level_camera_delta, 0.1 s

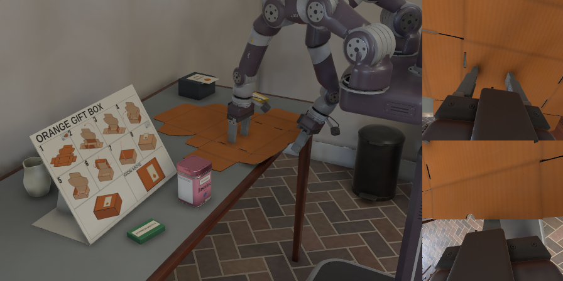R 294 809 1656, -46 89 -3, 54 30 79, 0. L 96 783 1703, -7 100 5, 61 0 79, 64. Base. Camera 1579, 0 43 90, 100 0 0

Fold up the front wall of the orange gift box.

R490469504501500495500 L502511498500500500501 B500500500
